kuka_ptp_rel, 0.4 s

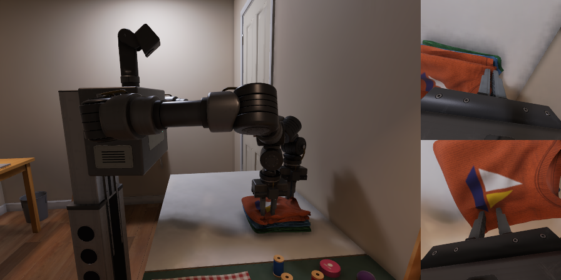R joints 95 13 -114 92 -61 6 -107, 529 -86 67, -1 12 -99, 99 10 0, 24. L joints 91 -11 -127 35 -66 35 59, 645 45 67, -5 -7 -100, 99 10 -6, 6. Torso joints 733. Base. Camera 361 -848 468, -3 98 -18, 100 3 -2

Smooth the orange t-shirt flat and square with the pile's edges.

L: PTP_REL {A1 0.39, A2 1.81, A3 3.19, A4 3.91, A5 -0.66, A6 -3.63, A7 0.98}
L: GRIP(2.6)
